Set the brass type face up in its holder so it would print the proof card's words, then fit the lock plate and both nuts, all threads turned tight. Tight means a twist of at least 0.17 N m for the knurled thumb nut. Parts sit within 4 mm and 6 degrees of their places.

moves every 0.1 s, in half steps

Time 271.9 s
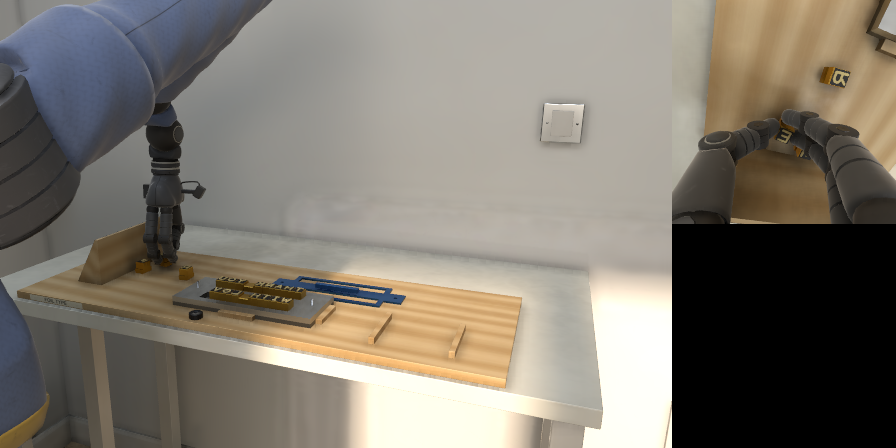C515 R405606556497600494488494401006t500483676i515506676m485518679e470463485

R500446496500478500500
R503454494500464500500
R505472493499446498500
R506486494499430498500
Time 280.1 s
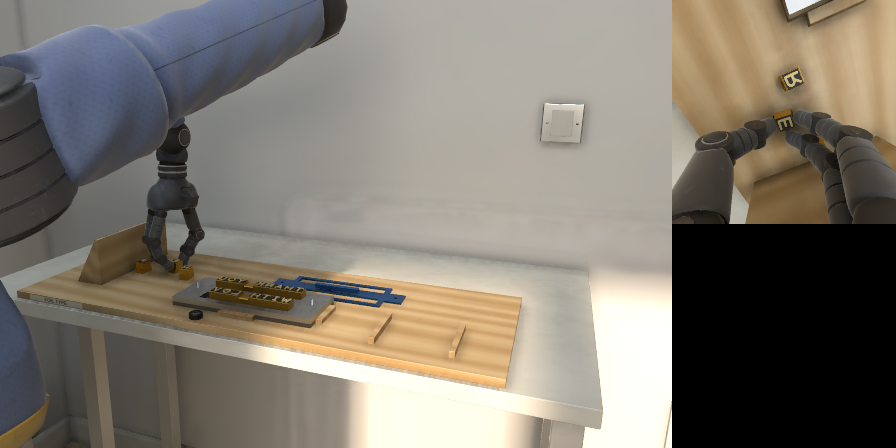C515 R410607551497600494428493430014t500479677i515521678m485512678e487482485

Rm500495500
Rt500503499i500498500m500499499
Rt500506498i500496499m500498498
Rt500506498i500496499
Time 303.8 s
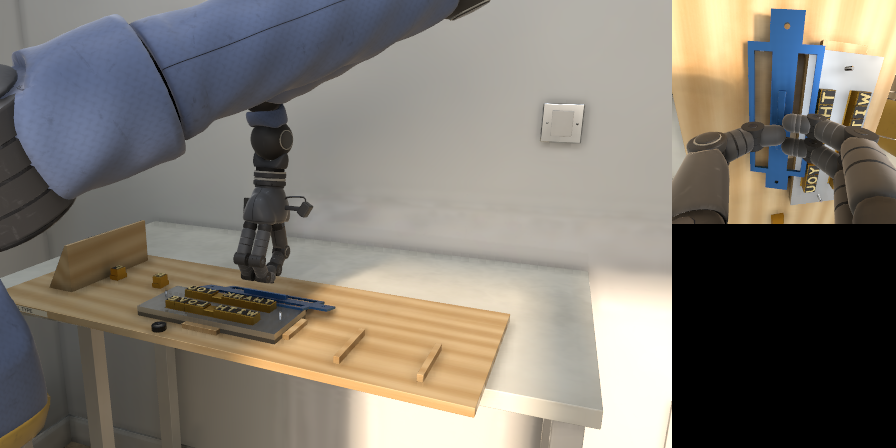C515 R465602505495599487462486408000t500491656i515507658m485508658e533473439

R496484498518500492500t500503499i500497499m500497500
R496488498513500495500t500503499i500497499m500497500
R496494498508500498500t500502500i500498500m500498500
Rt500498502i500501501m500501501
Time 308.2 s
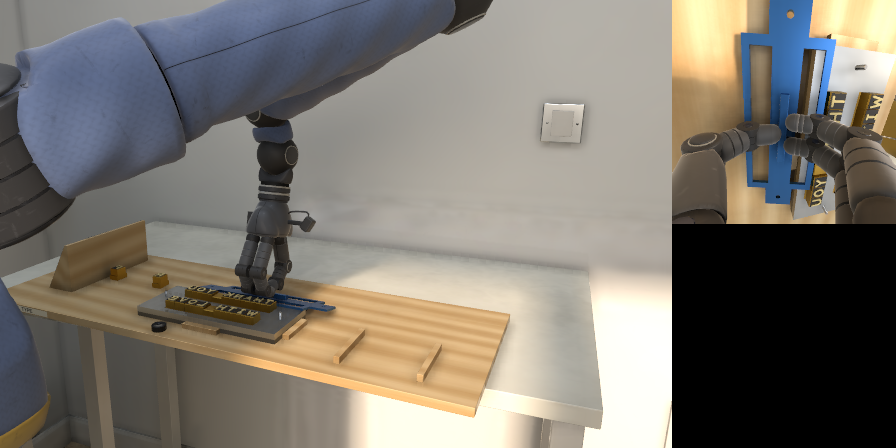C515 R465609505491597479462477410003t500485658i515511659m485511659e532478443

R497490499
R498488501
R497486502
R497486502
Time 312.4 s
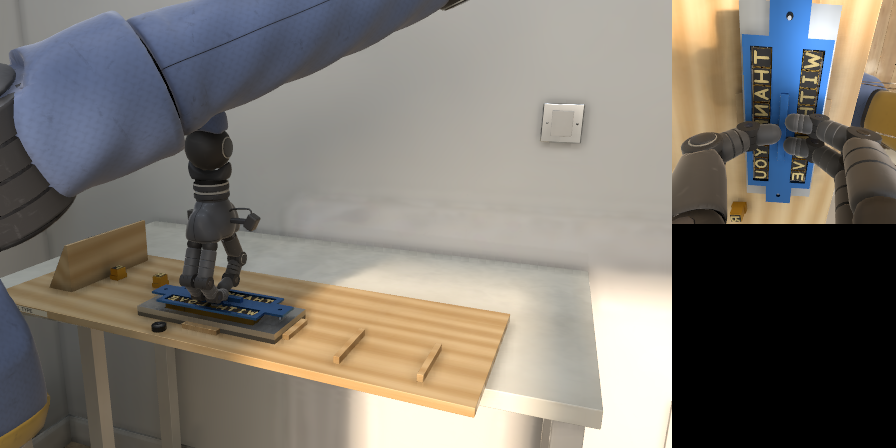C515 R447604489502600501461502408003t500485658i515510660m485510660e531471440

R497502499
R497502499
hold
hold
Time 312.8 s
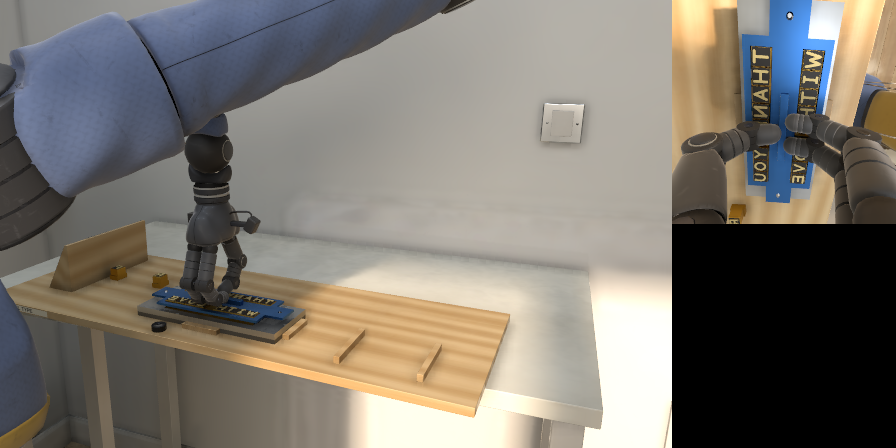C515 R447605489502600501461502408003t500485658i515510660m485510660e531472441

Rt500513492m500492496
hold
R497498499t500510494i500493496m500494497
Rt500503498i500497499m500498499
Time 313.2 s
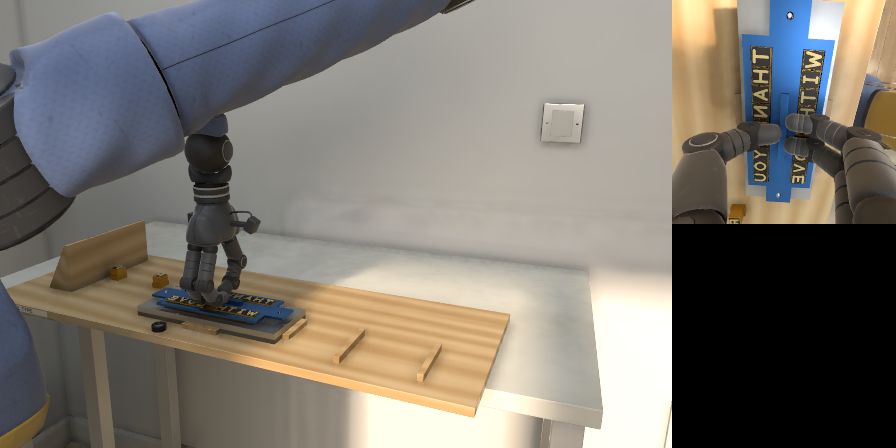C515 R447605489502600501461502408003t500486659i515511660m485511660e531472441

R497498499500502500500t500499500i500501500m500501500
Rt500497500i500502500m500502500
R496494498t500496500i500504500m500504500
R498490497500496500500t500490500i500511500m500511500
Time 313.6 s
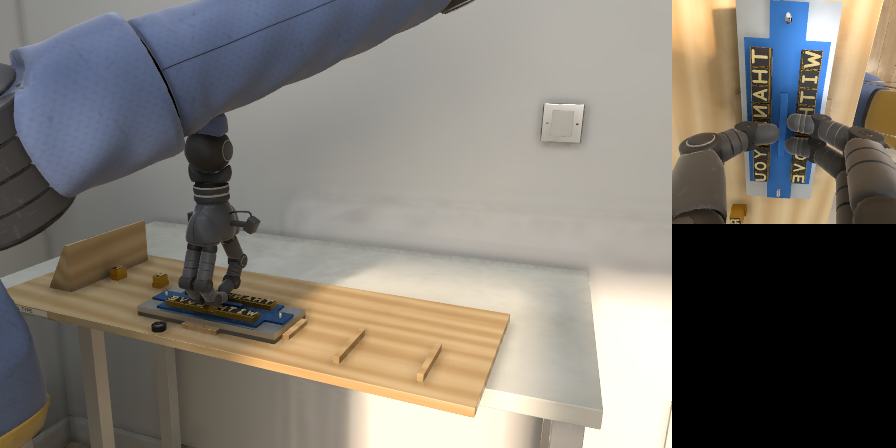C515 R447605489502600501460501408007t500483659i515512660m485513660e531472441

R499484494500490500500t500491500i500512500m500512500
R502486487500480500500e506490483
R504492479500466500500
R507498468500448500500
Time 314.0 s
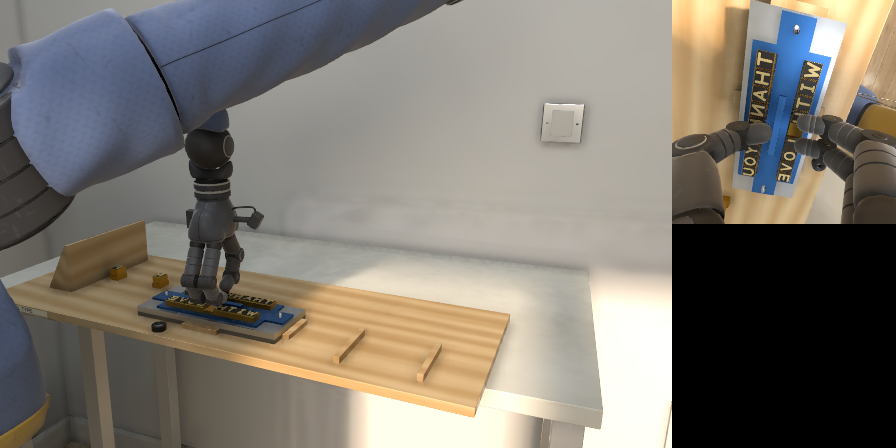C515 R448603486501600501479502402027t500474659i515524660m485524660e532470438

R511498459500434500500
R512498452498422501500e523498457
R512498449497416499500
R511498447497412499500
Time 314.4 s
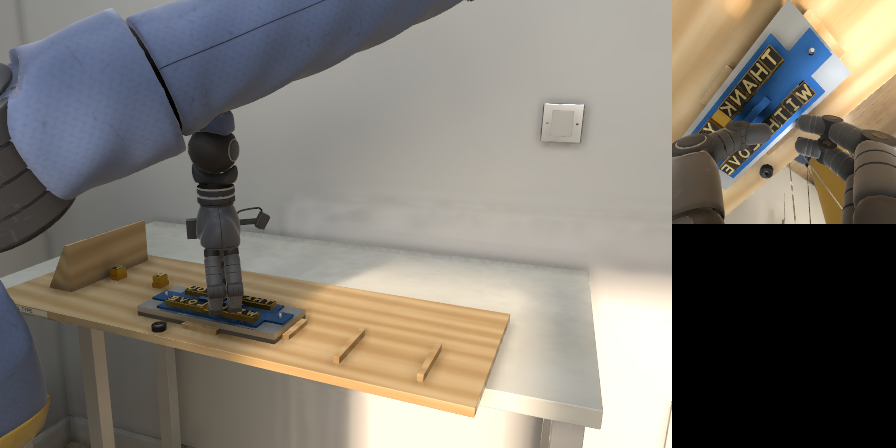C515 R451603477500600501529501404028t500474659i515524660m485524660e536469430

R514498448497412499500
R513498451497416499500e527504455
R512498456499426498500e523502459
R505498472500454500500e515504470
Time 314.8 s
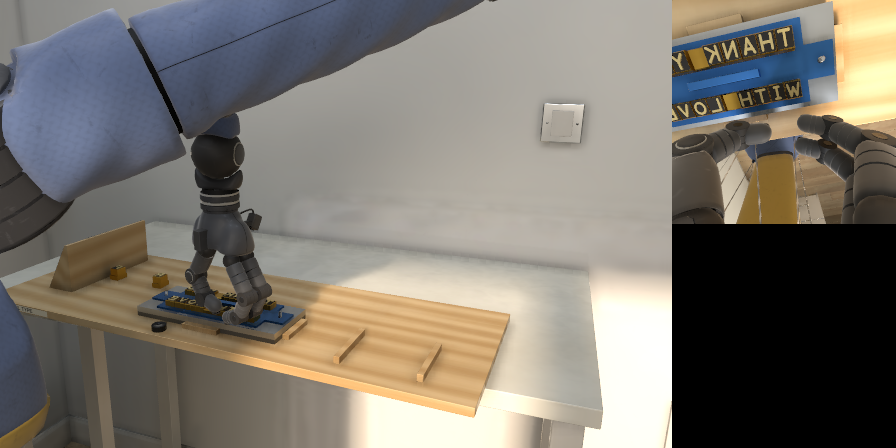C515 R454603466500600501579501439028t500474659i515524660m485524660e541470422

R500498488498480501500e509504483
R498498497497492499500e504504495
R498498497499494498500
R495498496500494500500e500496493
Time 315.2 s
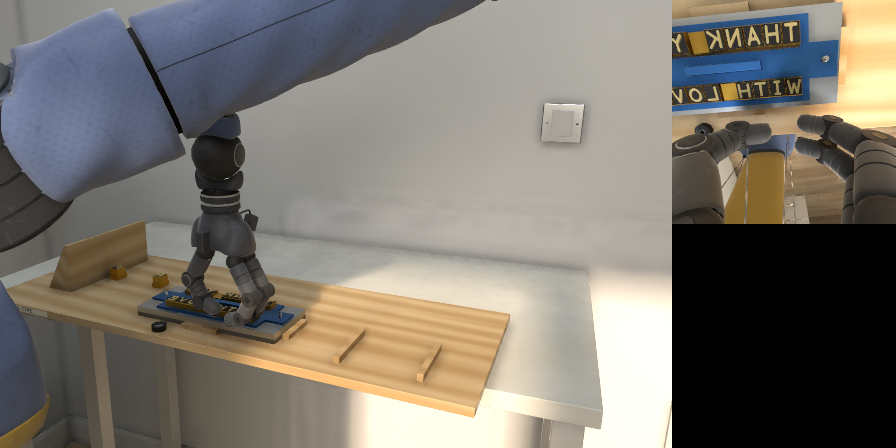C515 R455603465500600500586500448028t500474659i515524660m485524660e542470420

R485502497498492501500e473448509
R479504496498490501500e434394522
R485500497498492501500e409364518
R501494497500496500500e400360502
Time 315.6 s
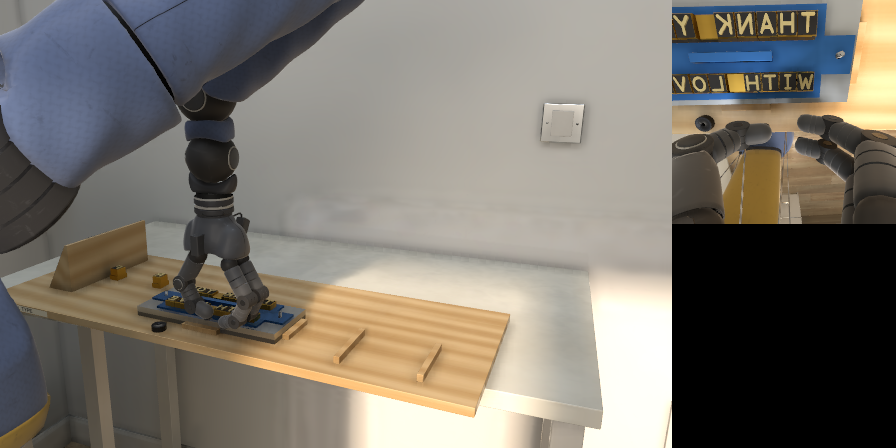C515 R452604464499600499589500454028t500474659i515524660m485524660e528451425

R519488496502500499500e401370488
R520488495e437420483
Re481472488
R502498499501498502500
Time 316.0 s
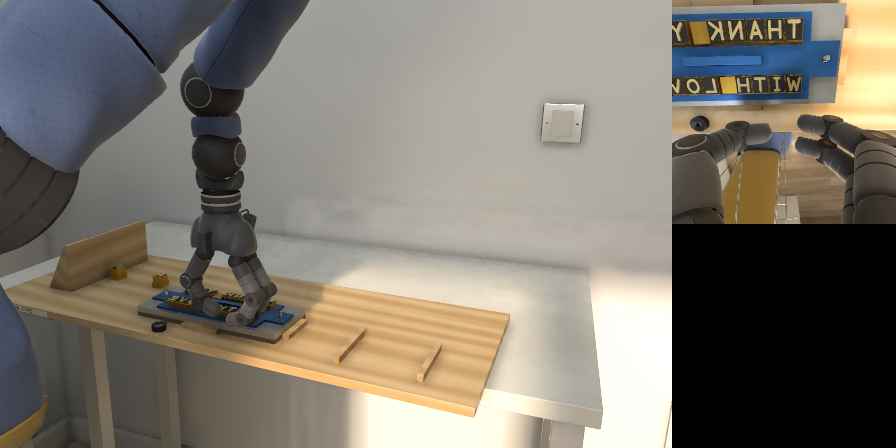C515 R455603463500600500589500454028t500474659i515524660m485524660e513432424

R498498501
hold
hold
hold
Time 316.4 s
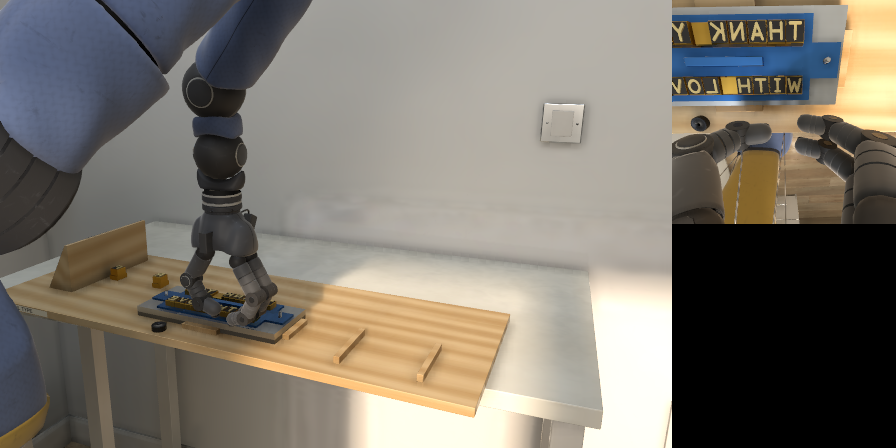C515 R455603464499600500589501454028t500474659i515524660m485524660e514432424

hold
hold
R501506495499490498500
R503516489496484498500
R502522492497488499500e516528516
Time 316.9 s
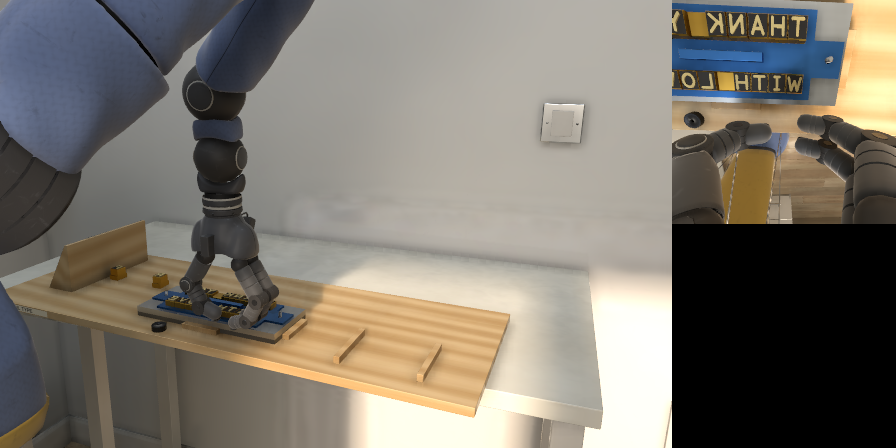C515 R456605462500600499592500460028t500474659i515524660m485524660e514434425

R499524498502496499500e522534518
R499526498e520534519
R495524496e516530516
R495518496e519532510
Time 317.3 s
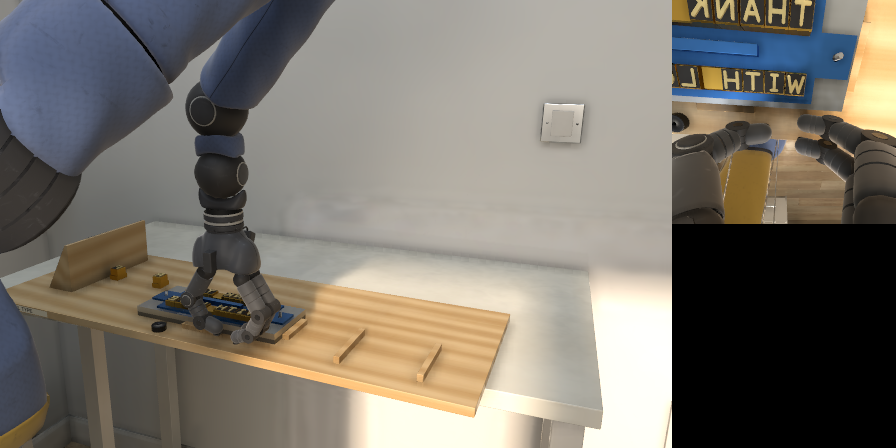C515 R456610462500600499592500461028t500474659i515524660m485524660e517440430

R496512498e525532504
Re520522498
hold
hold
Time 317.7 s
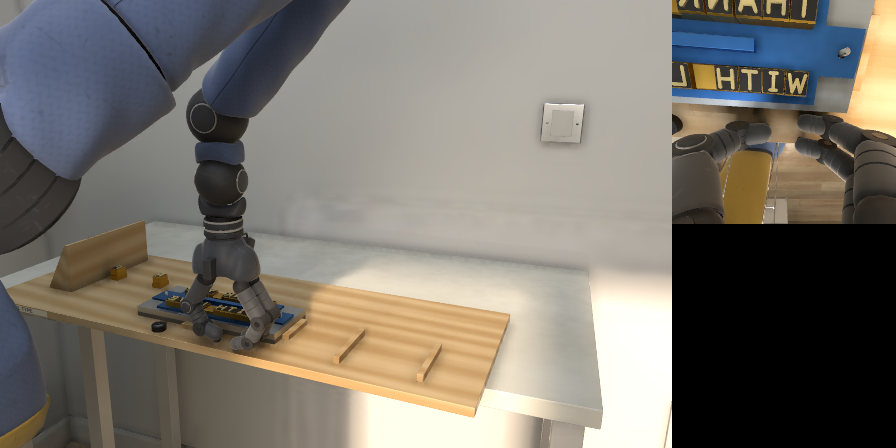C515 R456612462500600500592500461028t500474659i515524660m485524660e520443430

hold
hold
hold
R500498504e516516496
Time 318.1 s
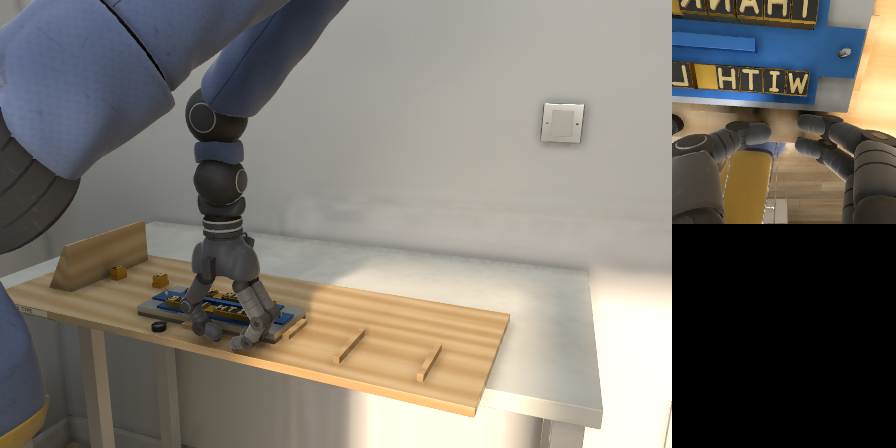C515 R456612462500600500592500461028t500474659i515524660m485524660e519443430

R502498511e526524492
R503498510e528528489
R504500507e528528489
R509498511e529528486
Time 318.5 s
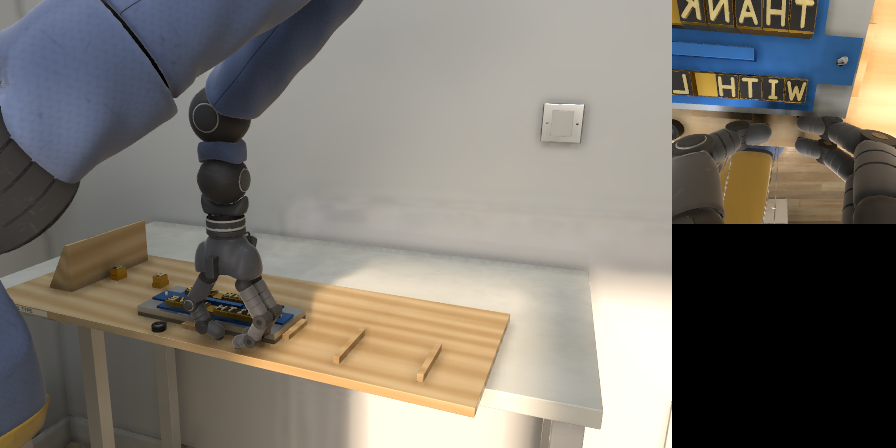C515 R457612463500600500592500461027t500474659i515523660m485524660e524448429

R516498521500498500500e533532481
R520498527500496500500i500502501e541542479
R526498538502494499500e546550476
R533498546e547552473
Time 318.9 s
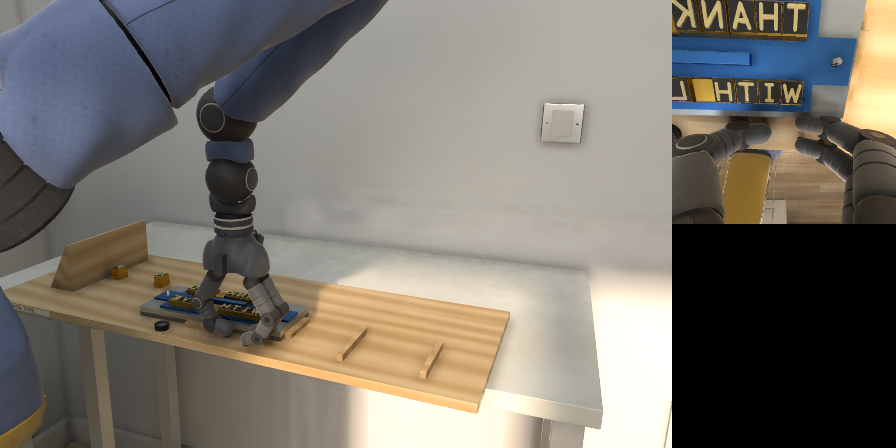C515 R460612467501600500592500462027t500474659i515522660m485524660e531455425

R535498545500494500500i500504501e545556474
R532498544i500506502e542556476
R530498540500494500500e538554478
R528496537500494500500i500507502e529548483
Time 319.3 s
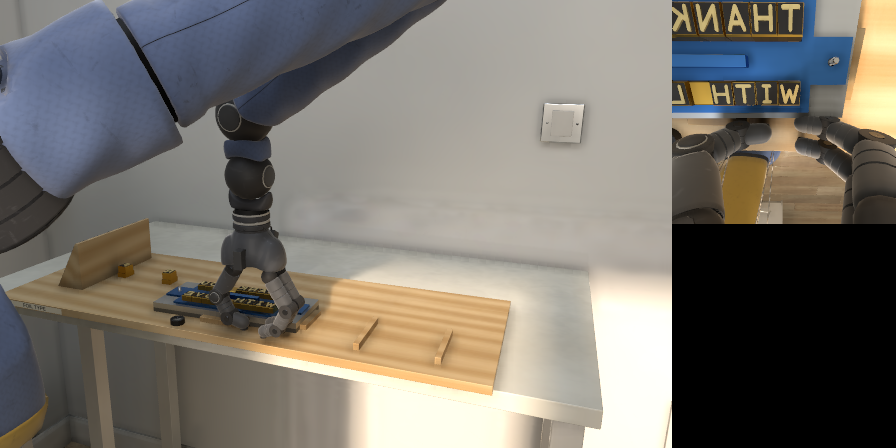C515 R466612474501600500593499464026t500474659i515521659m485524660e539466422

R524498530i500508502e523538487
R516498523i500508502e518530487
R509498516i500508502e514526492
Re510518494
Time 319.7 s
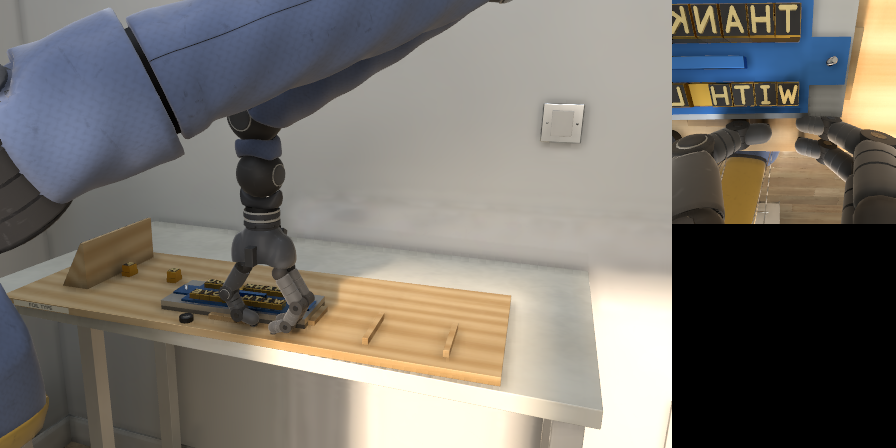C515 R469612477500600500594500465027t500474659i515523659m485524660e543472420

Ri500508503
R506498510i500508503
hold
hold
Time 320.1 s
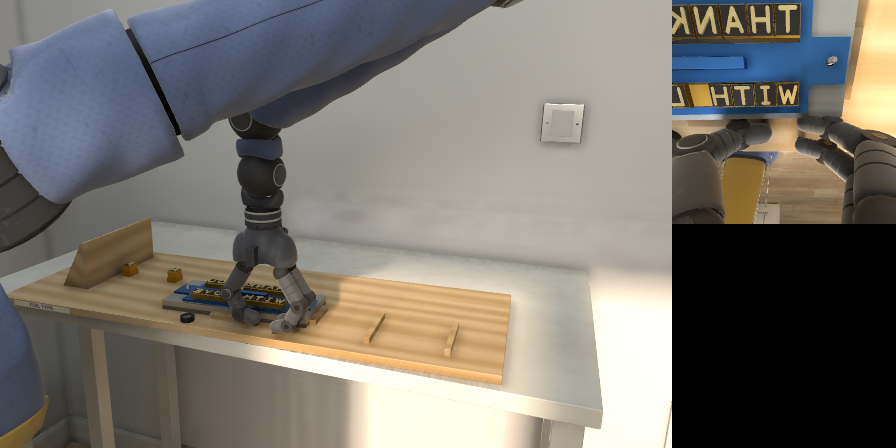C515 R469612478501600500594500465027t500474658i515524660m485524660e543473419

hold
Ri500507502
R501498506i500506502
hold
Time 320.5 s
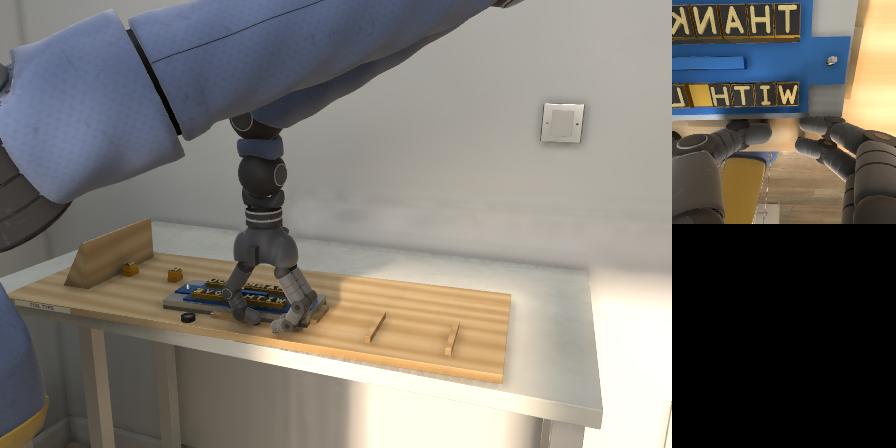C515 R470612478501600500594500465029t500474658i515527661m485524660e543473419

Rt500499501i500504502
hold
Ri500502501
hold
Ri500501500
hold
Rt500499500i500499500
hold
Ri500499500
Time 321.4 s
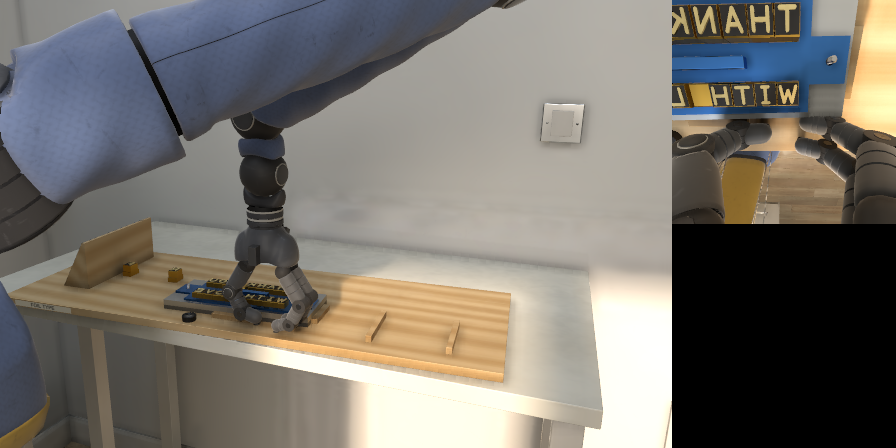C515 R470612478500600500594500465029t500474659i515527661m485524660e543473419

Rt500499500i500499500
hold
Ri500498499
hold
Ri500498499
Ri500497499
hold
hold
Rt500500501i500497499
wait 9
Rt500500499
hold
hold
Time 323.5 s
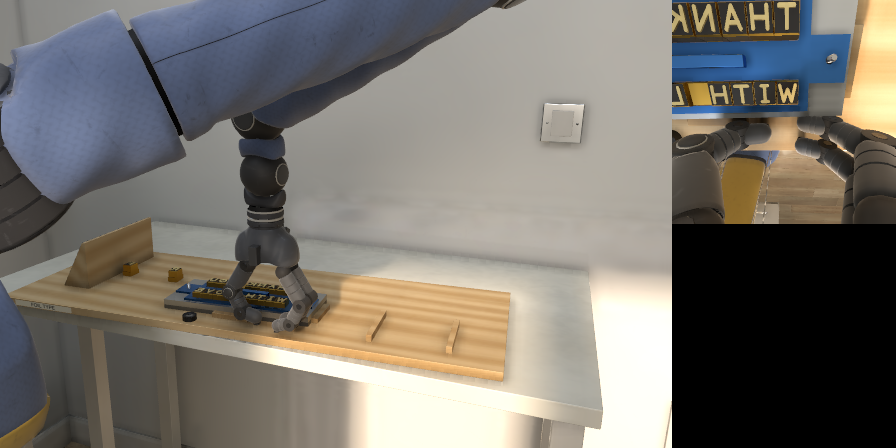C515 R470612479500600500594500465028t500474659i515524660m485524660e543473419

hold
hold
hold
hold
hold
Ri500499500
Ri500500499
Ri500501500
hold
hold
hold
hold
hold
hold
Ri500500501
hold
hold
hold
hold
hold
Ri500501500
hold
hold
hold
hold
Ri500500499
hold
hold
hold
hold
hold
hold
Ri500499500
hold
hold
Ri500500501
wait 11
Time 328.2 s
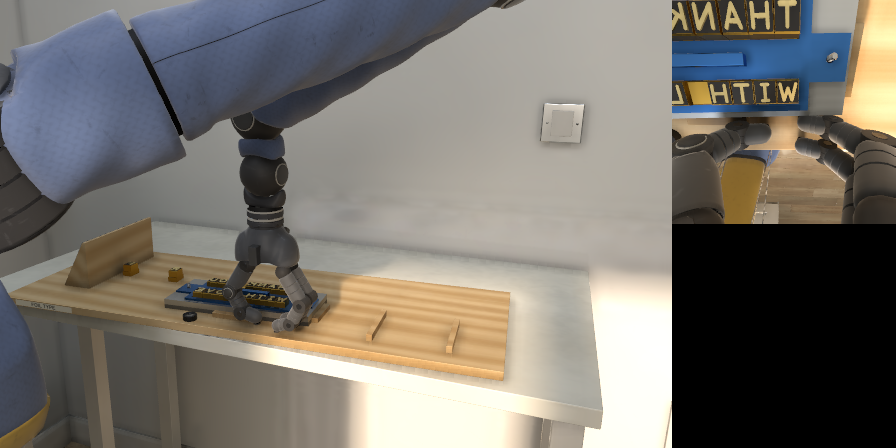C515 R470612479501600500594500466028t500474658i515525661m485524660e543472420

R495496491e509516492
R493496483e517524486
R493490483e516526484
R493482488e513518483
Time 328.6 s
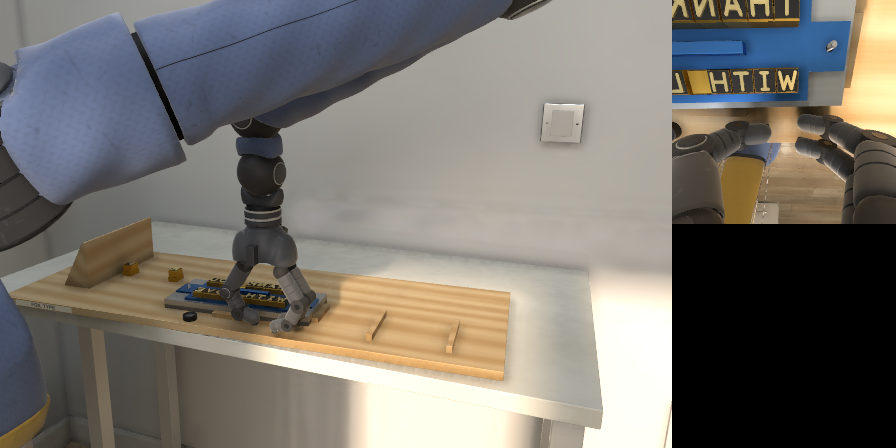C515 R469611476501600500594500466028t500474658i515525661m485524660e545475418

R491472492
R489466497
R485466502
R481472504
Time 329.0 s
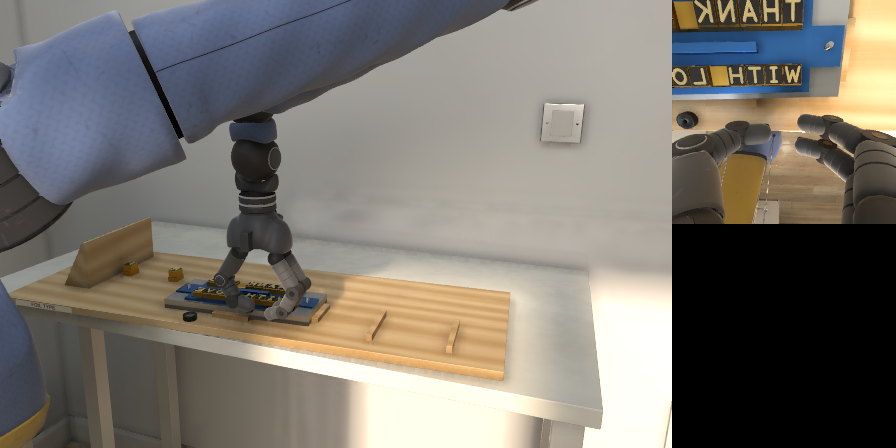C515 R467605476501600500594500466028t500474658i515525661m485524660e545473416

R486484504
R494494501
hold
hold
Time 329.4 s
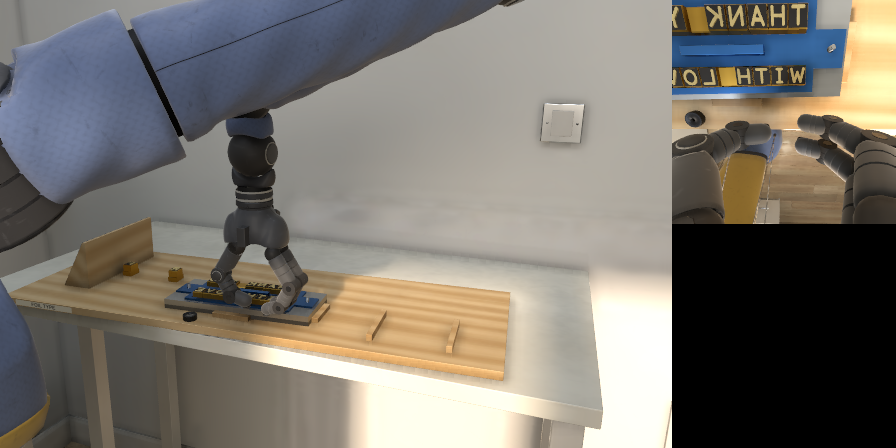C515 R466604476501600500594500466028t500474658i515525661m485524660e544472417

R493494500
R485490502500502500500
R470492508500504500500
R452496513500508500500
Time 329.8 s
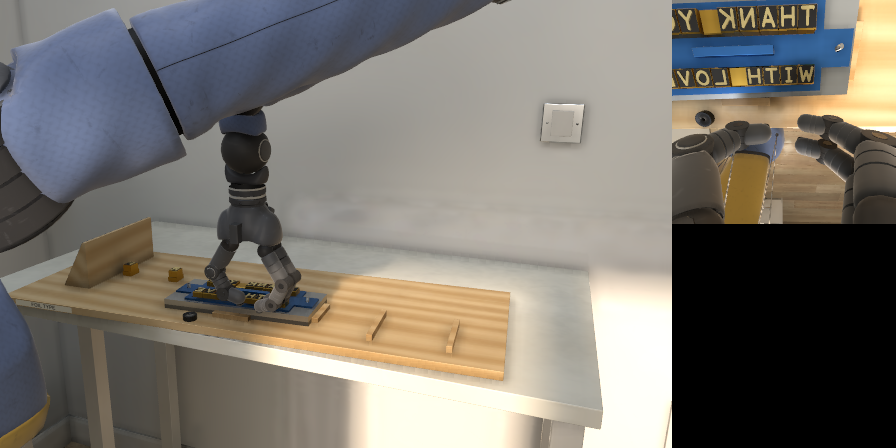C515 R462603477500600500593500464028t500474658i515525661m485524660e542471420

R431498521500512500500e463490565
R414498526500516500500e450486582
R406498529500518500500e446490586
R409498527500518500500e447498581
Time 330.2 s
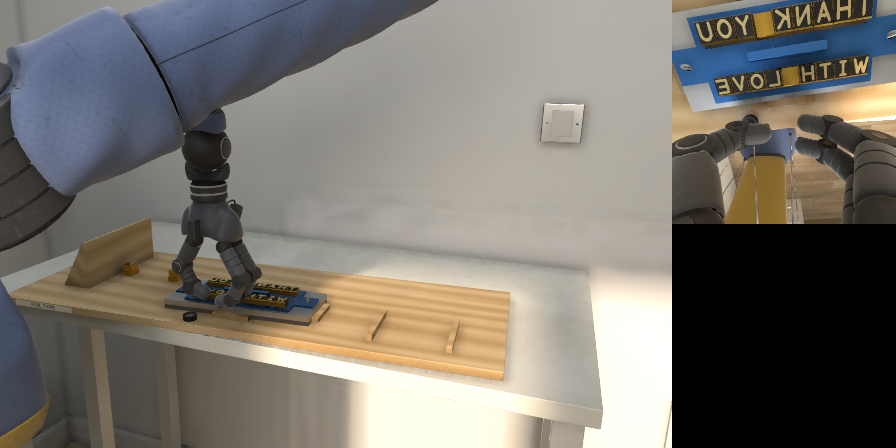C515 R444603483501600500588499453028t500474658i515525661m485524660e531468437

R424498521500514500500e456500564
R440496516501510502500e468502544
R463498508501506502500
R479502503501504502500
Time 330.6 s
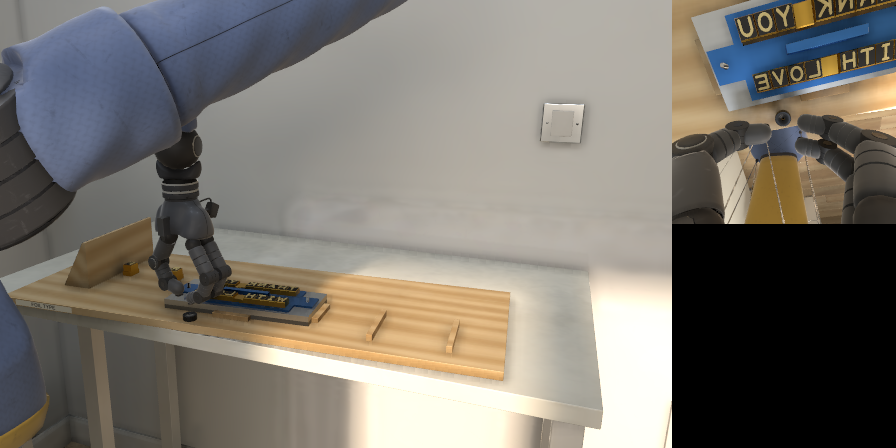C515 R434603486501600499585499447028t500474658i515525661m485524660e522467449

hold
hold
hold
hold
R498506501
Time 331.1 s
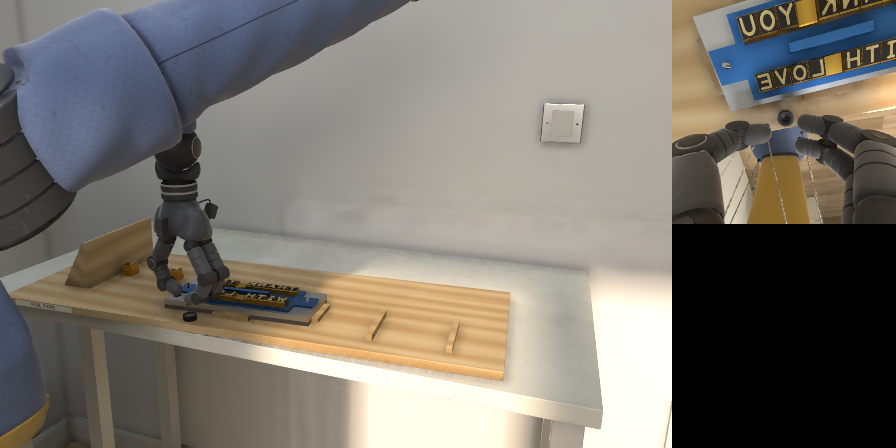C515 R433604486500600500584500446028t500474658i515525661m485524660e522468450

R500516500
R500524500
R497526499
R497524499
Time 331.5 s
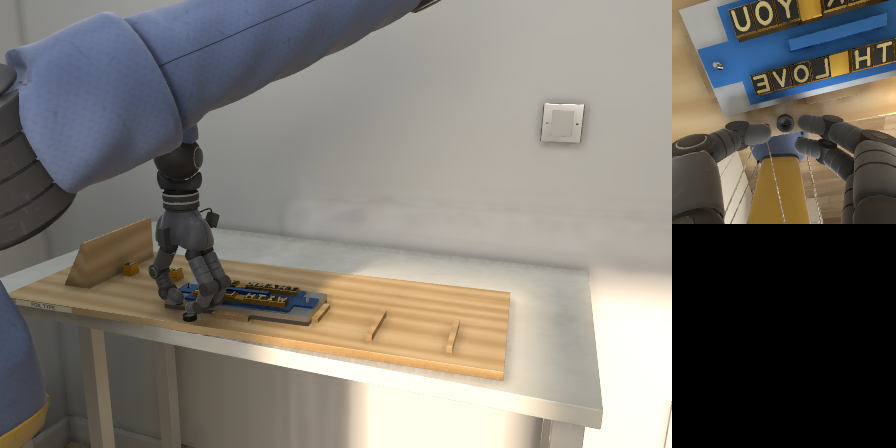C515 R434608486500600500584500446028t500474658i515525661m485524660e523472452

R497520499
R497514499
R497508499
hold
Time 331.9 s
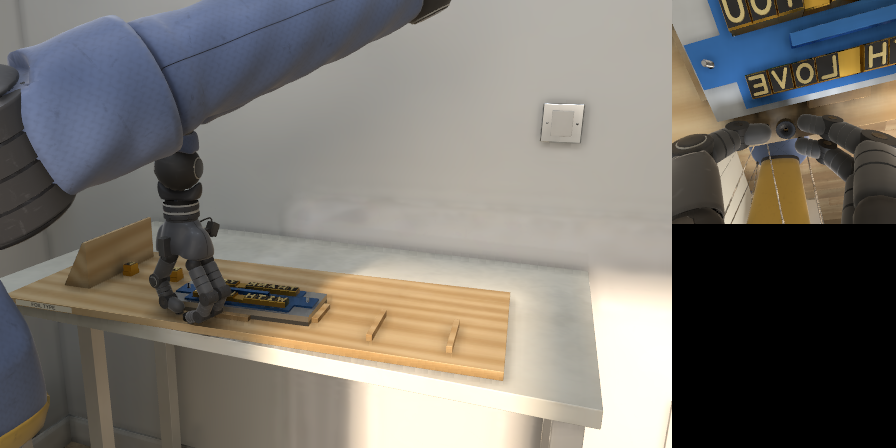C515 R434612486500600500584500446028t500474658i515525661m485524660e523475453

R497500499
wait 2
Rt500504500i500495499m500496500
R499498498t500505500m500495500
Rt500504501i500495500m500495500
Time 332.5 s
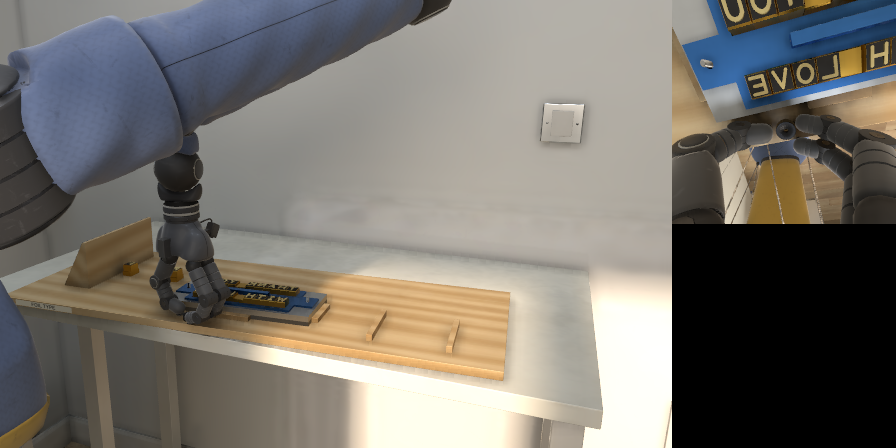C515 R434612486500600500584500446022t500477658i515521660m485522660e523475453

Rt500503501i500495500m500495500
Rt500503500i500495500m500495500
Rt500503500i500495500m500495500
Rt500499500i500500499m500495500
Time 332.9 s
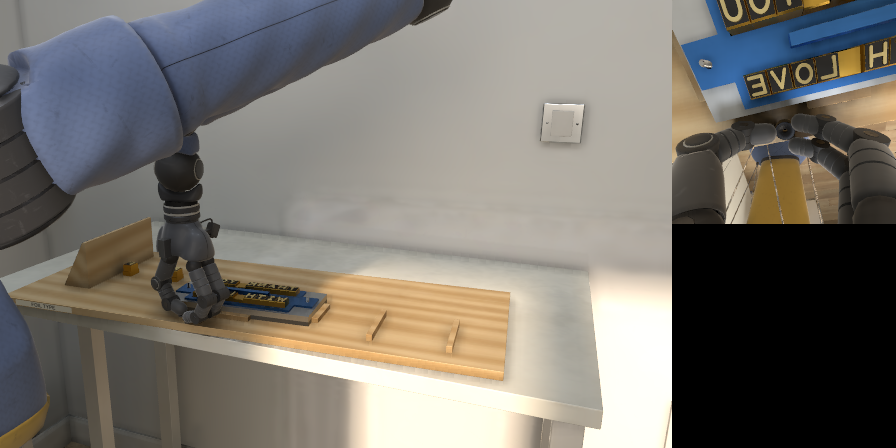C515 R434612486500600500584500446014t500480659i515517661m485516660e523475453

Rm500495500
Rt500501499i500498499m500499499
R497496499t500504498i500497499m500499498
R497486499m500500499
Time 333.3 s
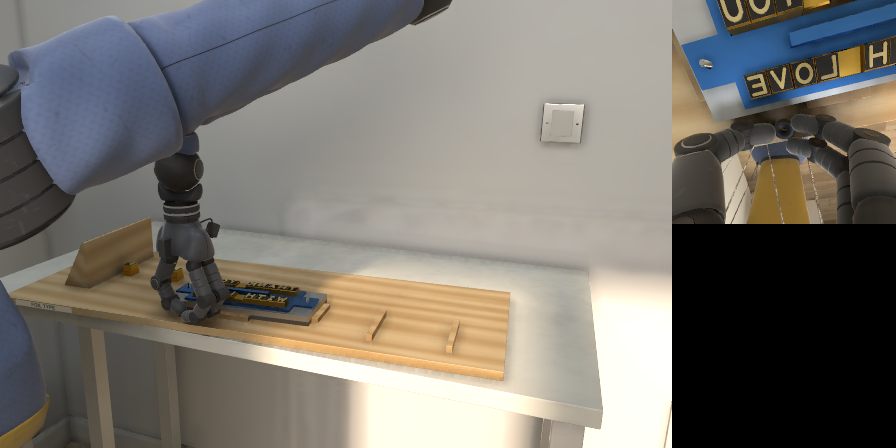C515 R434612486500600500584500446014t500479659i515517660m485514660e523475453

R496474500500498500500i500497499m500499499e500480488
R496456505500490500500i500496498
R494446510500478500500m500498499
R491454521500460500500
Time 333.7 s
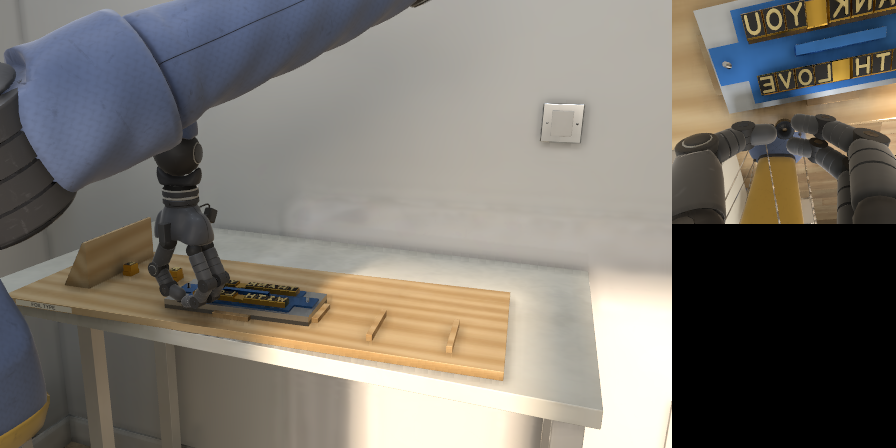C515 R433605487500600500588500453013t500480658i515517660m485514660e522469450

R488470532499442498500e484478504
R487488542499426498500t500503499i500495498e478486515
R486494547500414500500t500504499m500497499e478490517
R486496547500408500500i500494498e479494519
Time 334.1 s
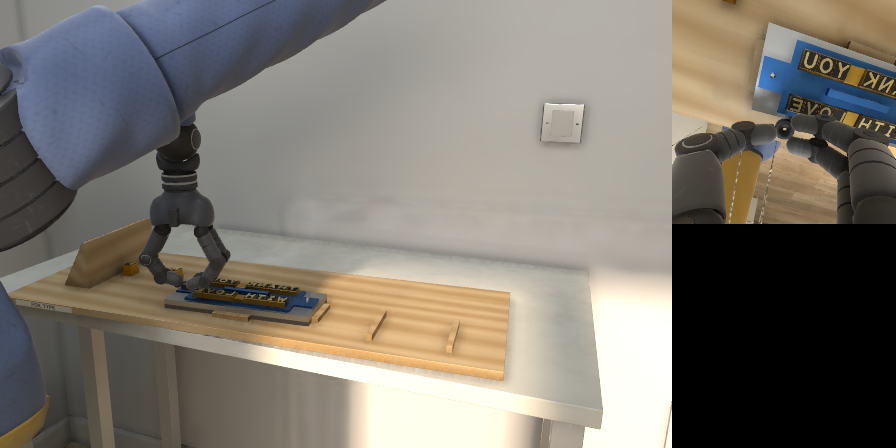C515 R431601496500600500600500503013t500480658i515517660m485514660e517464453

R486496547500408500500i500494497e475492521
R486498547500412500500e475494521
R487498542500418500500e476494518
R489498534500434500500
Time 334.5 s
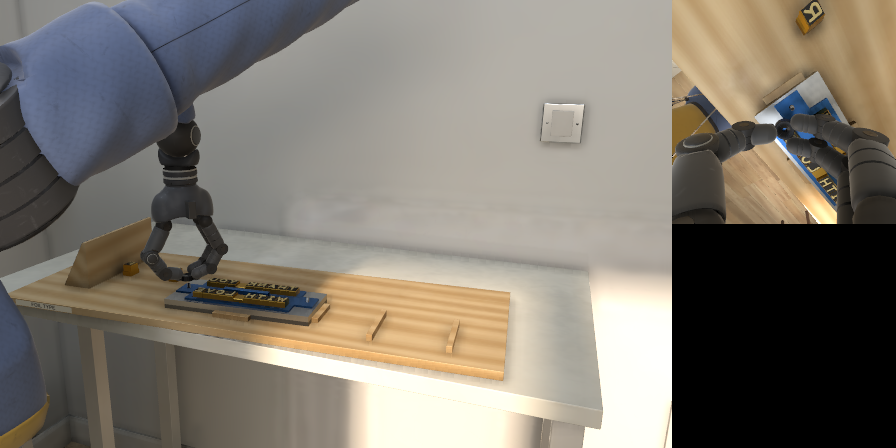C515 R429601506500600499577500564013t500480659i515517661m485514660e511462458

R492498526502452499500
R493502516502470499500
R495508507503486501500
R497506502501494502500
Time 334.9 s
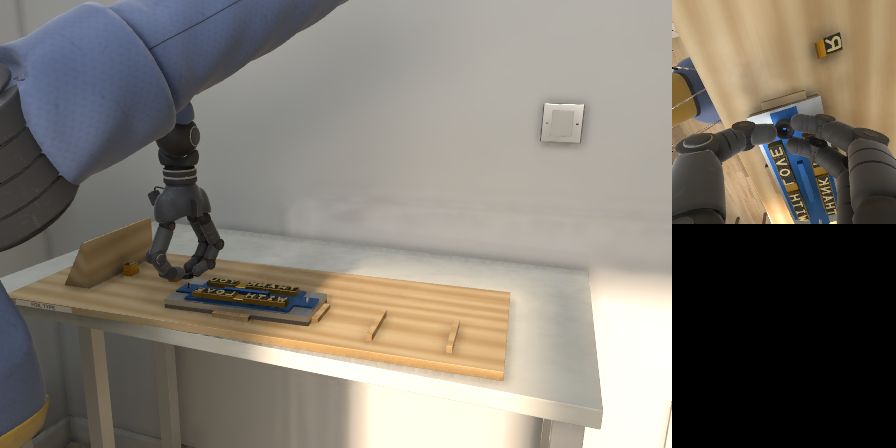C515 R428602510500600500559500581013t500480659i515517661m485514660e509462460

R499500498500498500500
hold
hold
R498504501
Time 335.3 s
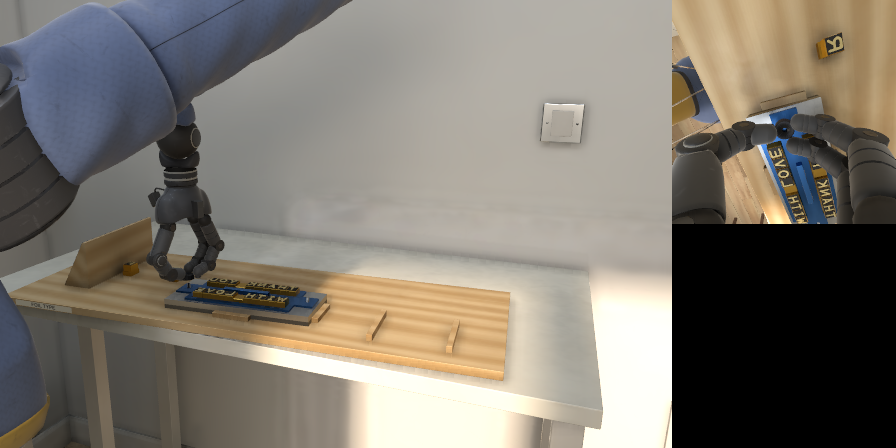C515 R428602510500600500558500581013t500480659i515517661m485514660e509462460

R499508503
R501508502
R500504500
R498502501
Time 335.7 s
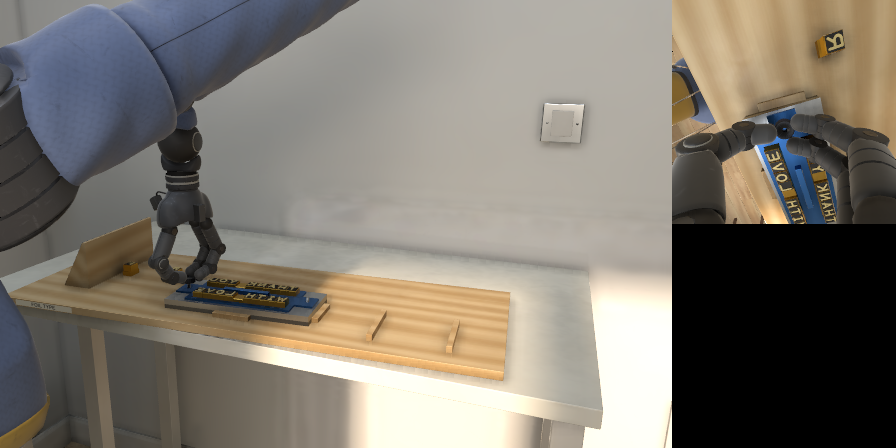C515 R428604511500600500558500581013t500480659i515517661m485514660e509464461

hold
R497498499i500493496m500498499
R498498497
hold
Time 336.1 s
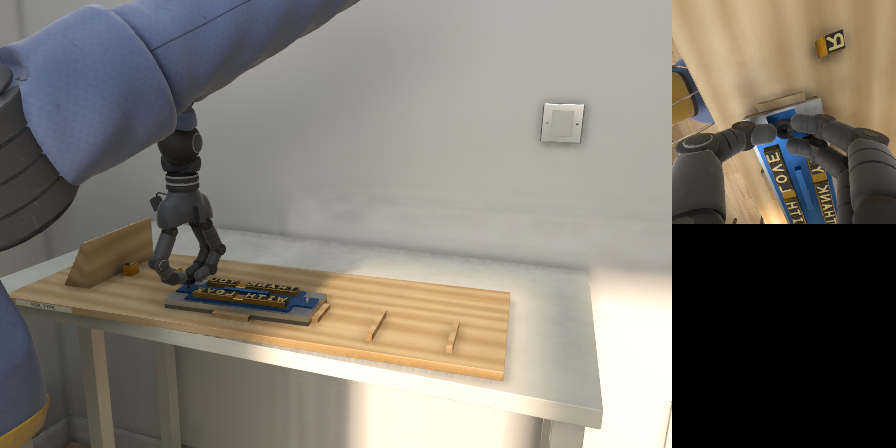C515 R428605511500600500558500581013t500480659i515517661m485514660e509464461

hold
R496498498
R495498499
R496498500
R497498502t500503499i500494496
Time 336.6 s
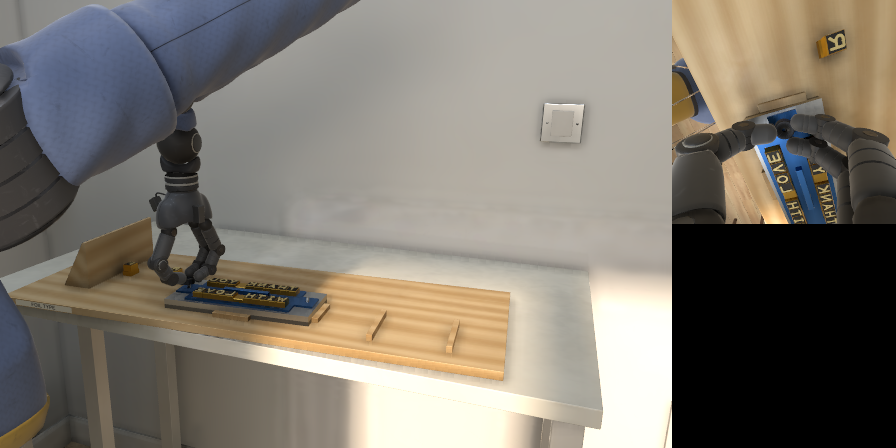C515 R428605510500600500558500581013t500480659i515517661m485514660e509464461

R499496503
hold
R499498498
R498500497
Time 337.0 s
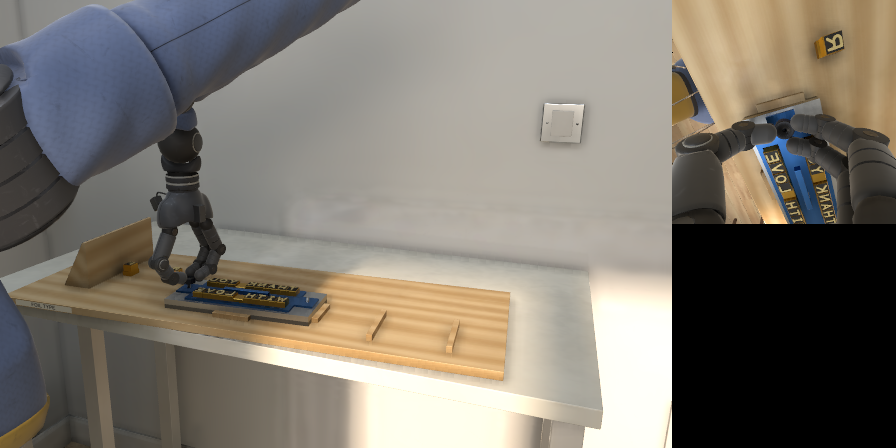C515 R428605511500600500558500581013t500480659i515517660m485514660e509464461

R496500498
R496500498
R497500499
Rm500499500
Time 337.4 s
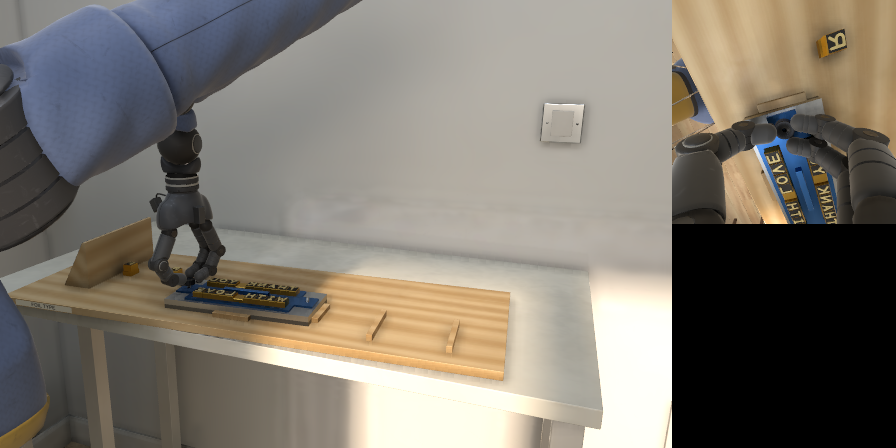C515 R428605511500600500558500581013t500480659i515517660m485514660e509464461

hold
hold
R496498498t500502499i500495497
R495500496500504500500
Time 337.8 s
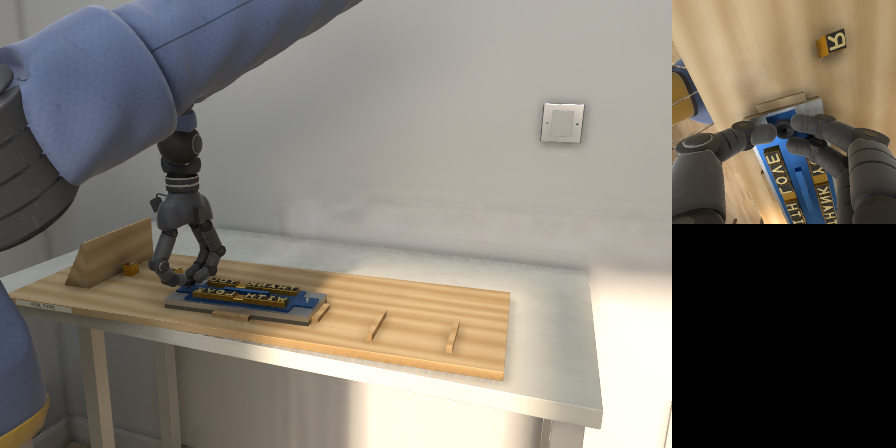C515 R428605511500600500558500581013t500480659i515517660m485514660e509464461

R495500496499520498500
R496498498500540496500e490502510
R495498499500564493500t500503499i500494497
R493498500501584490500i500493496m500497498
